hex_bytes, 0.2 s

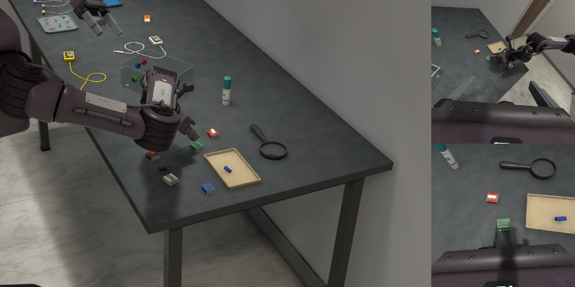R -20 1114 1768, 49 79 37, 60 0 -80, 23. L -270 863 1904, 62 60 -51, -34 -39 -86, 110. Camera 1172, 2 54 84, 100 -4 0

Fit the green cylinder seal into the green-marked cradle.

80E7FC83A800800800D56800800800800800800000
